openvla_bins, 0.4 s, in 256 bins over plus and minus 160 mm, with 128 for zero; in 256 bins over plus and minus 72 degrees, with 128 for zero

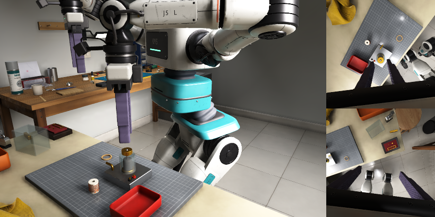R -286 -143 816, 1 95 31, -42 -28 86, 128. L -88 57 568, 1 95 31, -6 -31 95, 42. Base. Camera 364, -1 -95 -31

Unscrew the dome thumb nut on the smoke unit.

128 128 128 128 128 128 255 128 137 131 128 129 128 84 128 128 128
